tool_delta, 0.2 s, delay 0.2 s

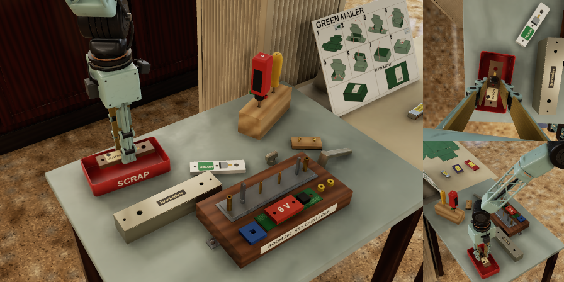R -213 705 843, 0 100 0, 46 0 -89, 37. Base. Camera 778, 0 63 78, 100 0 0

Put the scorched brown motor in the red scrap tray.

R497502536500500500496 B500500500
